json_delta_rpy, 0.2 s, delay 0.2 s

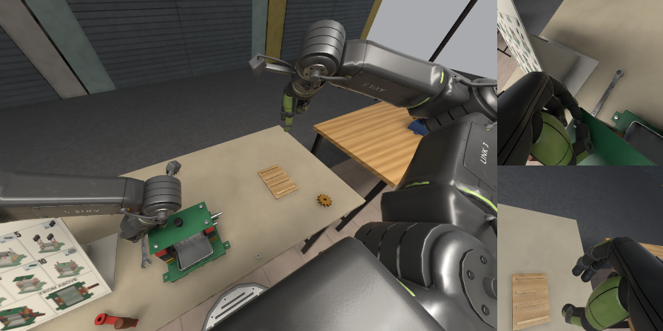R 414 -336 1156, 1 1 -100, 82 -57 0, 38, tips 15 21 124, 23 74 125, 6 73 125, -10 40 66, -21 39 59. L 387 109 954, 0 0 -100, -47 -88 0, 1, tips 19 -35 106, 18 -58 108, 6 -44 65, -9 -41 57, -21 -41 52. Base. Head -28 47. Camera 93 -40 1423, 60 -32 -73, -47 -88 0

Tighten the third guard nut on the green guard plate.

{"right": {"grip": 0.39}, "left": {"position": {"x": 0.0, "y": 0.3, "z": -0.1}, "rotation": {"roll": 0.1, "pitch": 0.5, "yaw": -14.6}, "grip": 0.00, "middle": {"middle_x": 0.0, "middle_y": -0.8, "middle_z": -0.9}}}
